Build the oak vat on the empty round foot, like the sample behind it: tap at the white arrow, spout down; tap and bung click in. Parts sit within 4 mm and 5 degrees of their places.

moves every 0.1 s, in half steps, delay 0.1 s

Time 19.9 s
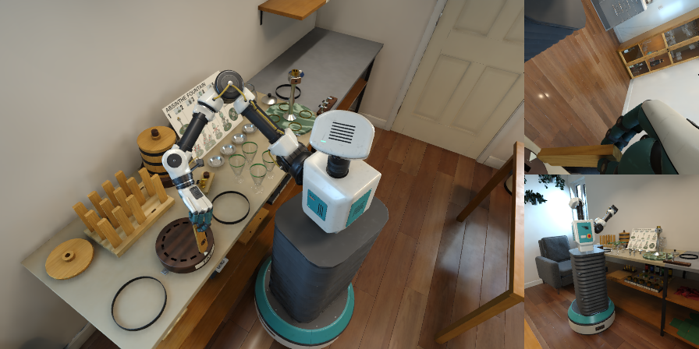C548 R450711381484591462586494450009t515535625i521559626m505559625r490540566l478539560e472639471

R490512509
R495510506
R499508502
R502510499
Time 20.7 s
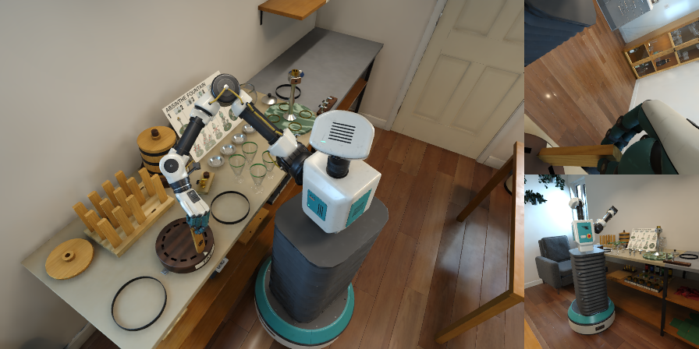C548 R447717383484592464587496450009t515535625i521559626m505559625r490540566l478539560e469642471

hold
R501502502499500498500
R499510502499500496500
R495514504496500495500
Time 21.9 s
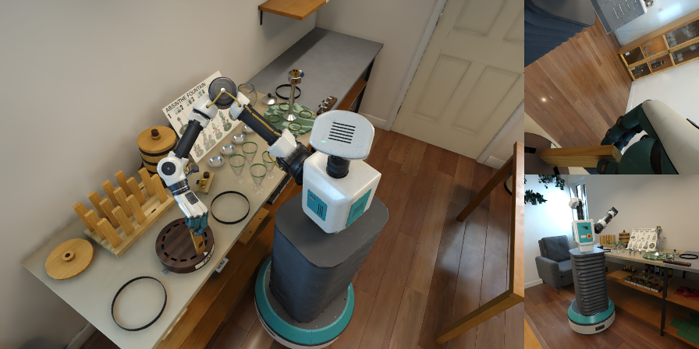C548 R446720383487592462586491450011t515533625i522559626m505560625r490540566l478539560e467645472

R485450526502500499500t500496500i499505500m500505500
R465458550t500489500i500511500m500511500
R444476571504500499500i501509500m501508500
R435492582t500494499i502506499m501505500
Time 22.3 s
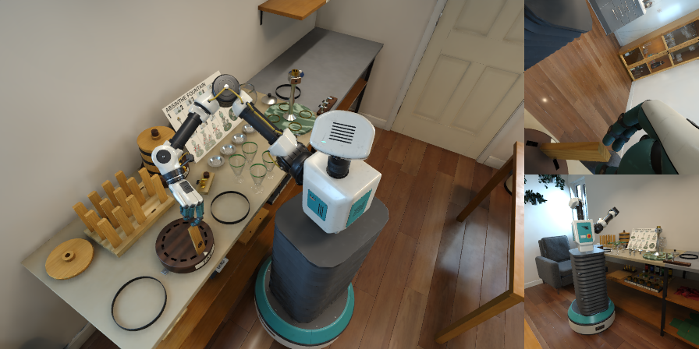C548 R441712390487592462586492450027t515526625i521568626m505568625r490540566l478539560e469645476

R432500585506502498500m501502500
R432502587506502498500m501501500
R432502587506500498500i501500500
R432502587506500498500
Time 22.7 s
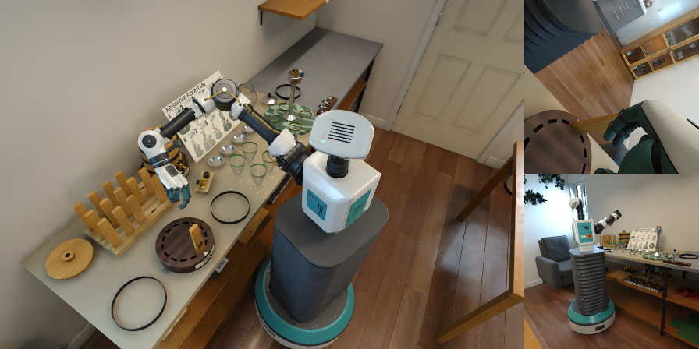C548 R426712408488593465586492449034t515523624i523571625m506571625r490540566l478539560e468653482

R432502587506500500500
R432502587506500500500
R431502590506500500500
R432502587506500498500
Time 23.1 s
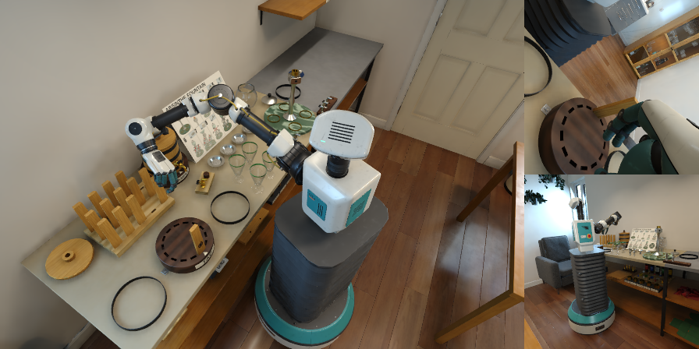C548 R412713426489594468586492449034t515522624i524571625m506571625r490540566l478539560e465658482

R437504582
R444508571504500501500
R461516549
R478522530504500501500
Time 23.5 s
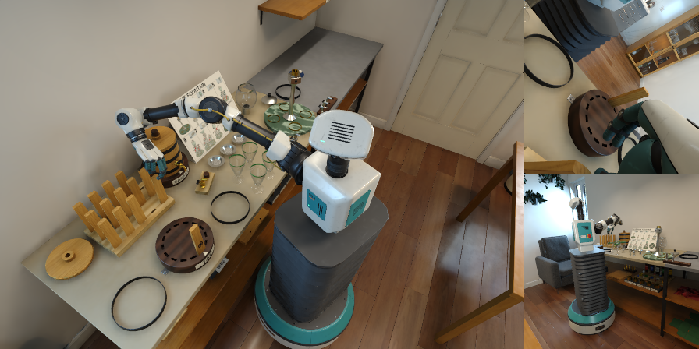C548 R398716443490595470585493448034t515522624i524571625m506571625r490540566l478539560e457666472

R493514512
hold
hold
R506498498
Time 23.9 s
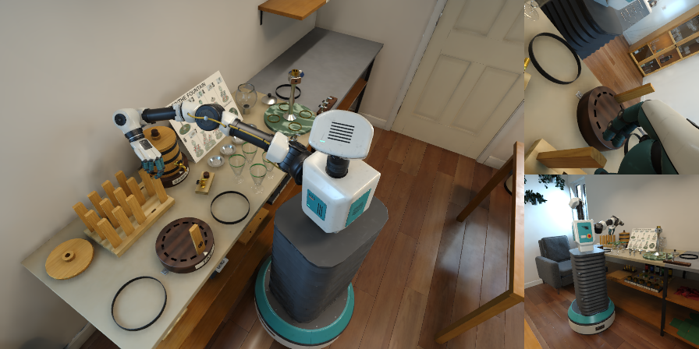C548 R396718445490595471585493448034t515522624i524571625m506571625r490540566l478539560e456668471

hold
hold
hold
R506498500
hold
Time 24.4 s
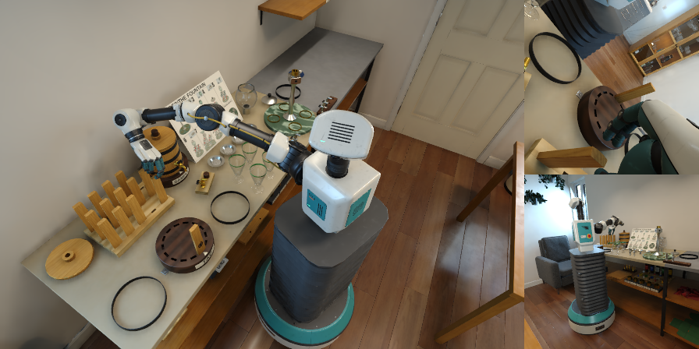C548 R396718445490595471585493448034t515522624i524571625m506571625r490540566l478539560e456668470

hold
hold
R506512500
R508528500
R508536500
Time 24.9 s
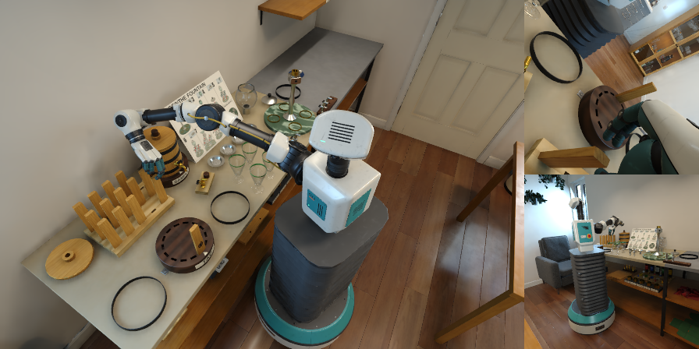C548 R396720445490595471585493448034t515522624i524571625m506571625r490540566l478539560e456669471

R506530500
R504516501
hold
R506496498
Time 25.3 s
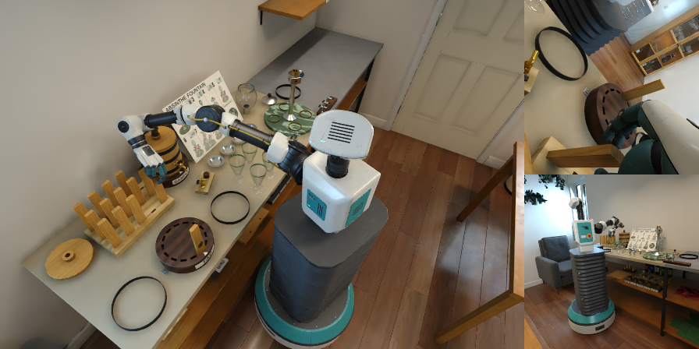C548 R397726445490595471585493448034t515522624i524571625m506571625r490540566l478539560e456671471

hold
Rt501506500i497492500m498493500
Rt501513501i497490501m498487500
Ri498489500
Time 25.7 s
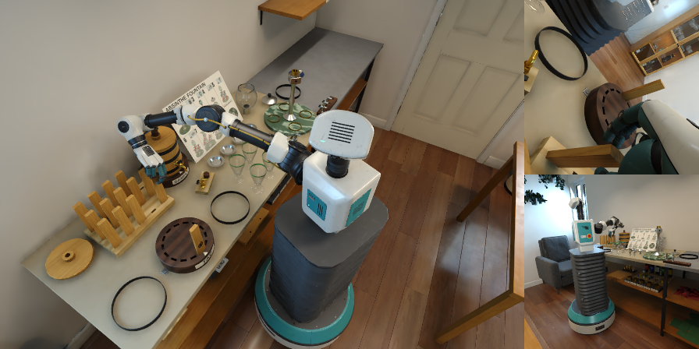C548 R397726445490595471585493448022t516528624i521565626m505565626r490540566l478539560e456670471

hold
hold
Rt500504498i500497499m499497499
Rt500505497i500496499m499496499
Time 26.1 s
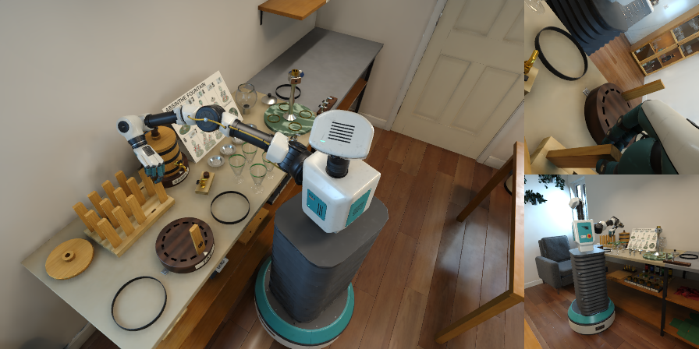C548 R397726445490595471585493448011t516534625i521560626m504559626r490540566l478539560e456670471

Rt500507496i500494498m500496498
Rt500508496m501496498
Rt500510497i500494498
Rt499512498i500494499m501498499
hold
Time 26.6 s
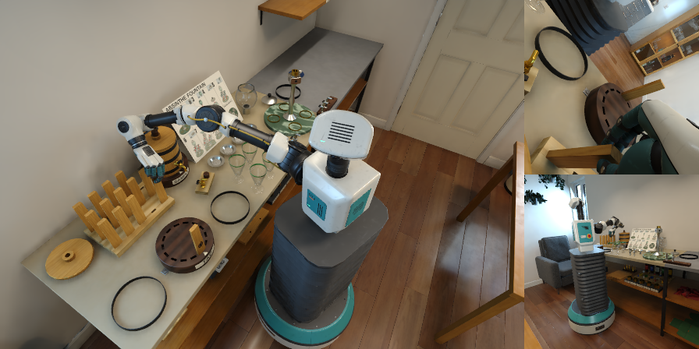C548 R397726445490595471585493449009t516533624i521558625m504557625r490540566l478539560e456671471

hold
hold
hold
hold
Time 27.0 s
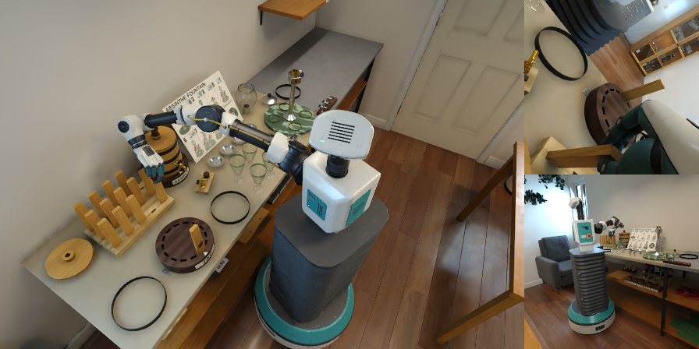C548 R397726445490595471585493448009t515534625i522558626m505559625r490540566l478539560e456670471

R506494500
hold
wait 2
R506478498
R506456498
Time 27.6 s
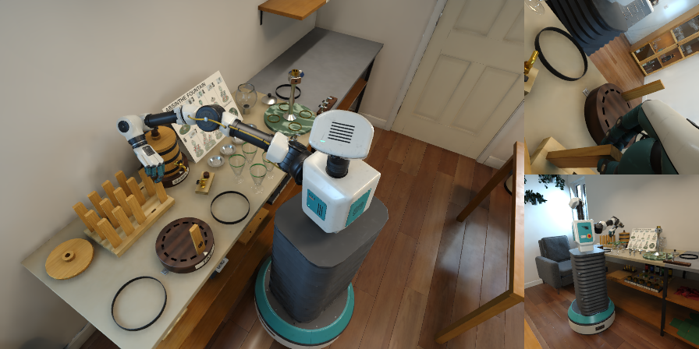C548 R397725445490595471585493448009t515534625i522558626m505559625r490540566l478539560e456670472

R507438496
R514432492500496500500
R537436470500490500500
R562448448500486500500
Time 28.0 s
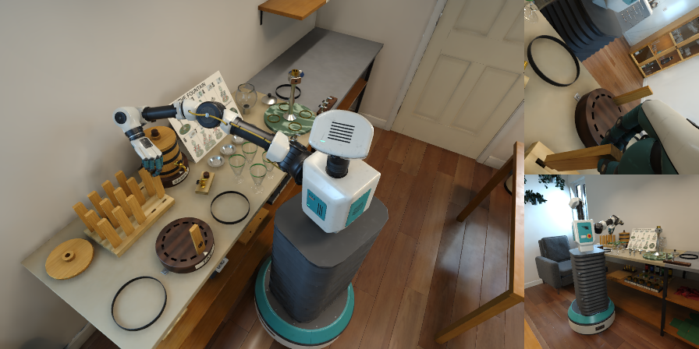C548 R399713443491595471587493451009t515534625i522558626m505559625r490540566l478539560e458664472

R582468431500482500500
R588486425500482500500
R588496423500482500500
R588498423498482499500
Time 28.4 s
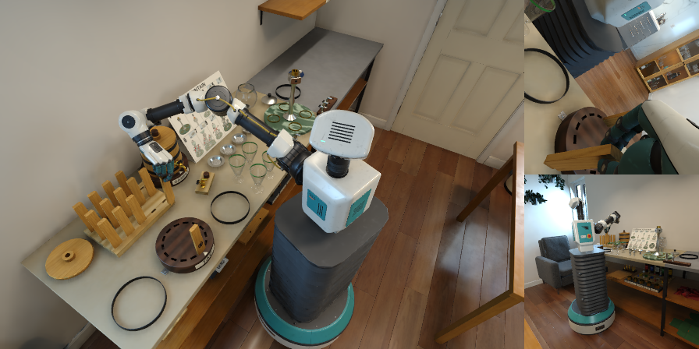C548 R414709430494595471592494461009t515534625i522558626m505559625r490540566l478539560e464657478

R586498424498482499500
R586498424499484498500
R588496423500482500500
R588496423500482500500
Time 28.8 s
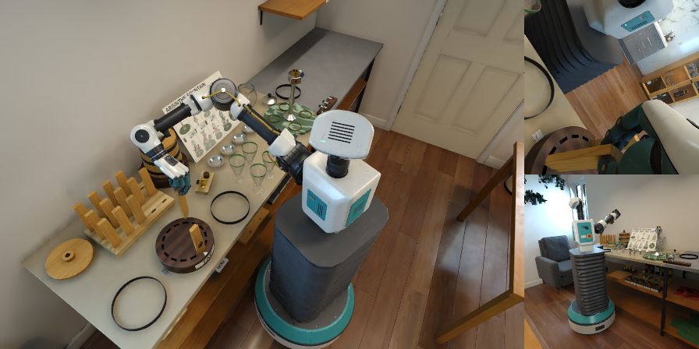C548 R431709415498595470596494472009t515534625i522558626m505559626r490540566l478539560e468651479

R588496423498482499500
R586498424498484499500
R582498425498484499500
R570498433499486498500
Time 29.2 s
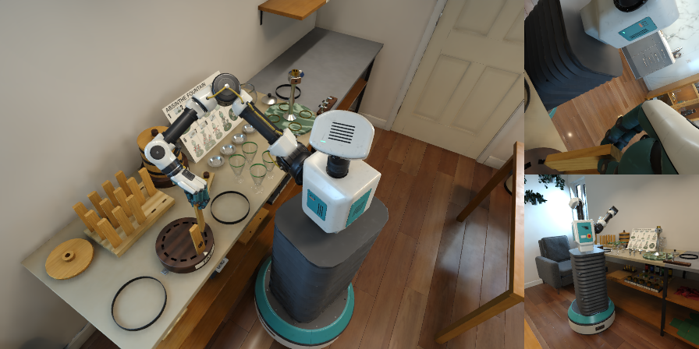C548 R450709398501595470599494486009t515534625i522558626m505559626r490540566l478539560e471639470

R537498451499490498500
R504498472
R492498488
R497498497498500501500
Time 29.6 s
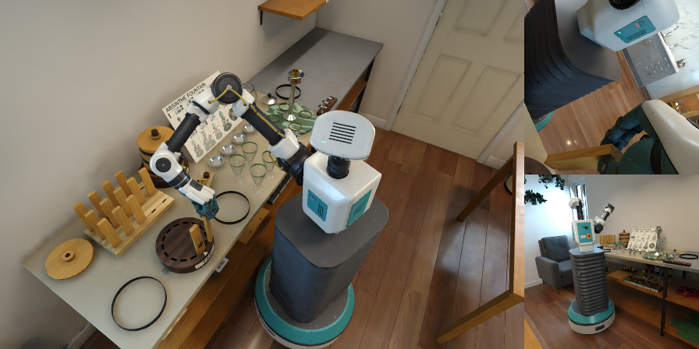C548 R454709391504595470599493490009t515535625i522558626m505559626r490540566l478539560e471635461

hold
R504496499
R502498499
R496506501502504499500
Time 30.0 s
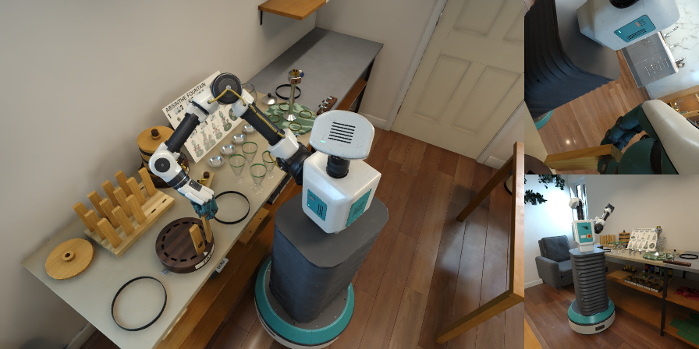C548 R454709391503595470599494490009t515535625i522558626m505559626r490540566l478539560e471634461

R491516505504508499500
R487518504
R485514500501502502500
R489510497
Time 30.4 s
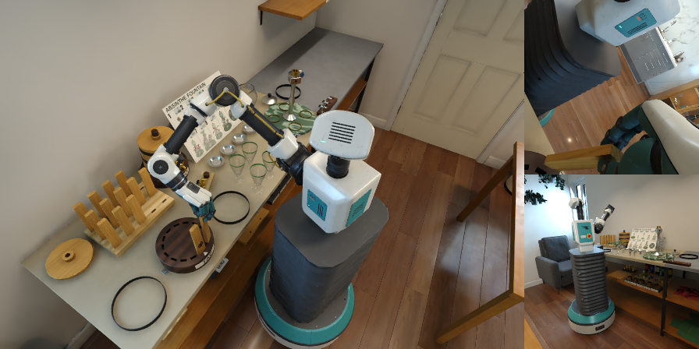C548 R451713392503596471599493487009t515535625i522558626m505559626r490540566l478539560e469637461

R493510496
R498510499
R502510499
R504510501
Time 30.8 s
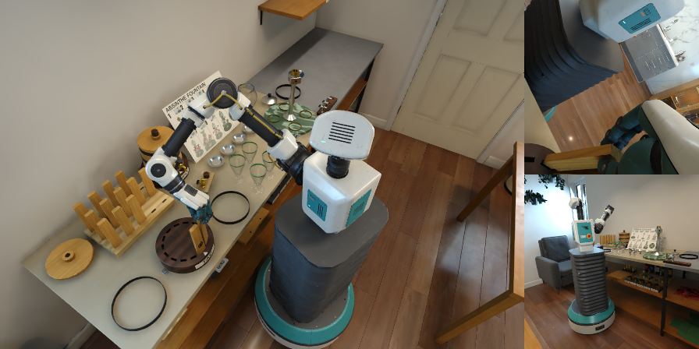C548 R449716391502596471599494487009t515535625i522558626m505559626r490540566l478539560e468638460

R504508501
hold
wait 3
R502498499
R500498500
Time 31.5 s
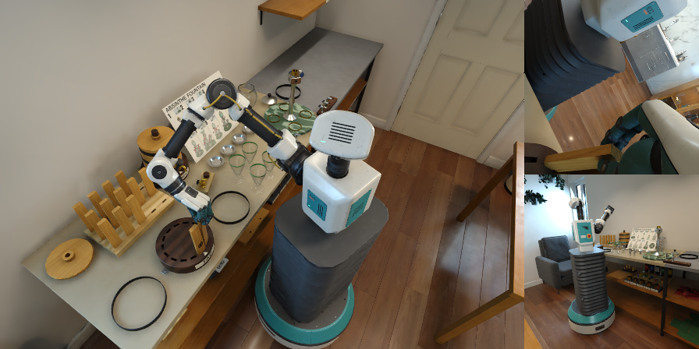C548 R450717391502596471599494487009t515535625i522558626m505559626r490540566l478539560e467638460

hold
hold
hold
R502502499
R498510499501502498500
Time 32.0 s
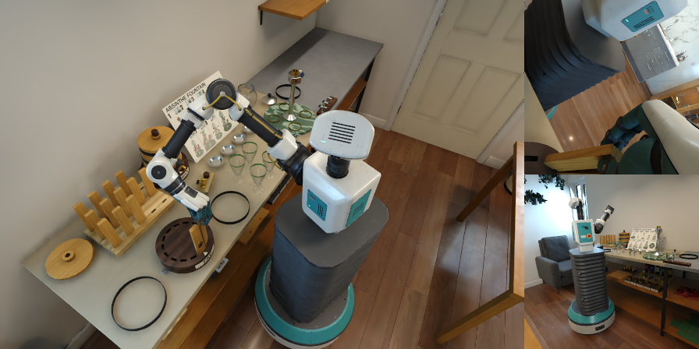C548 R449717391502596471599494487009t515535625i522558626m505559626r490540566l478539560e467638460

R496514499500502494500
R496512499500500494500
R498504501
hold
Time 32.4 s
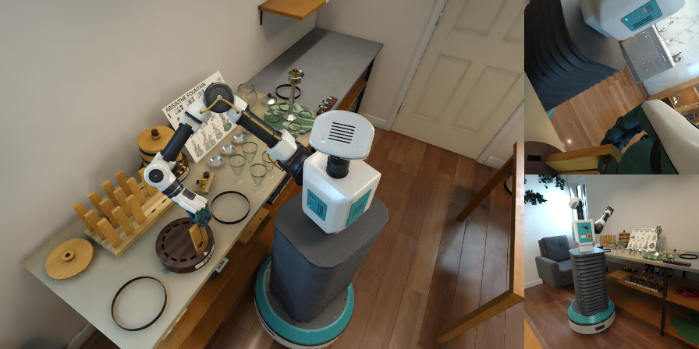C548 R448720391505596471599490486009t515535625i522558626m505559626r490540566l478539560e465641458

R504496499500500500500
hold
R502498499
hold
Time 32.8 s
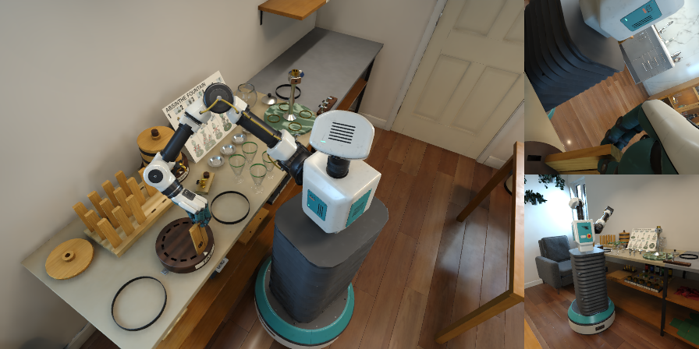C548 R448720391506596471599490486009t515535625i522558626m505559626r490540566l478539560e465641458

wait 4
Rt499501500i499500500m500499500
R504494501t500499500i500499500m500499500
R502478501t500498500i500502500m500502500
R501460504500496500500t500497500i500504500m500504500
R492452521499482504500t500491499i500512499m500511499
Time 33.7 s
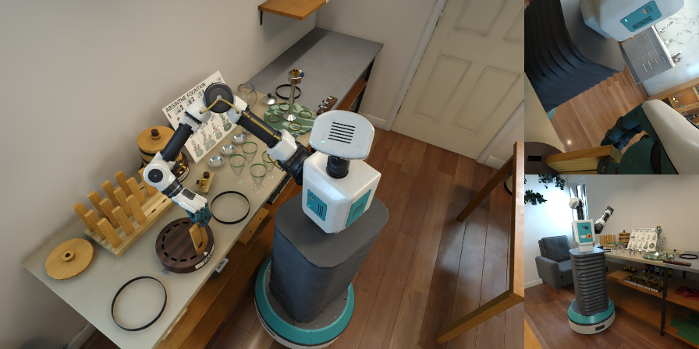C548 R448719391506596472599490486012t515532625i522559626m505560626r490540566l478539560e466640458

R484458543500464508500t500490499i501512499
R474474558500452513500m501507500
R470490566500444515500i502503500
R468500566502442514500i501500500m501501500
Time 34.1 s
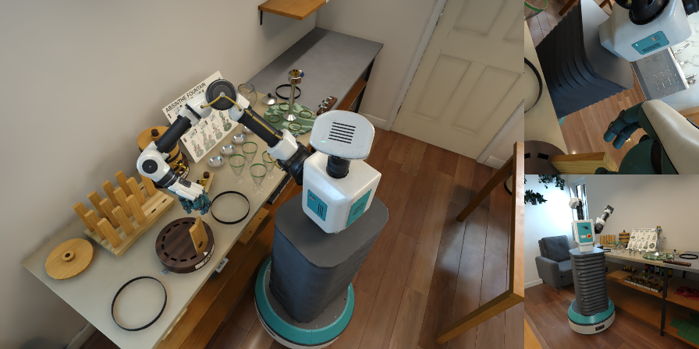C548 R443711401507596472599497513034t514522624i523572625m505571625r490540566l478539560e467638459

R467500564502442514500m501500500
R465500563502442514500
R464500561500440515500t501500500
R461500558500440515500
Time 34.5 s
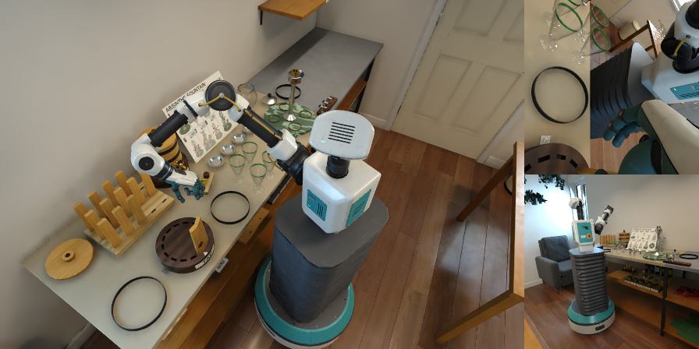C548 R436712414508597476586506551035t514522624i523572625m506571625r490540566l478539560e467638458

R460500554500440515500
R457500551501440516500
R454500547503442516500
R450500542503442516500
